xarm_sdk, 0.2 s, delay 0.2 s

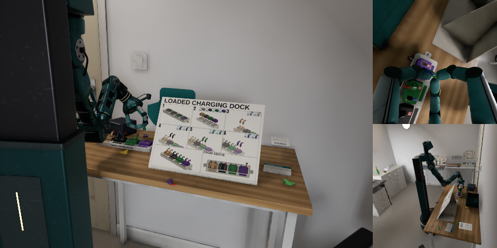R 463 -151 108, -30 -53 -79, -94 30 15, 8, tips 0 -15 136, 10 6 136, -9 5 134. Base. Camera -661 -396 446, 96 4 -27, 5 -100 3
arm.set_servo_cartesian([462.9, -150.9, 107.6, 169.3, -36.3, -101.4])
arm.set_gripper_position(47)
arm.move_thumb(0.0, -14.9, 136.1)
arm.move_index(10.4, 6.0, 135.9)
arm.move_middle(-8.8, 5.1, 134.2)
base.move(0.0, 0.0, 0.0)

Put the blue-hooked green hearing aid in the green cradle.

arm.set_servo_cartesian([488.4, -89.7, 82.6, 161.6, -29.7, -86.6])
arm.set_gripper_position(0)
arm.move_thumb(0.0, -12.7, 134.8)
arm.move_index(8.0, 2.6, 133.6)
arm.move_middle(-8.3, 3.1, 133.2)
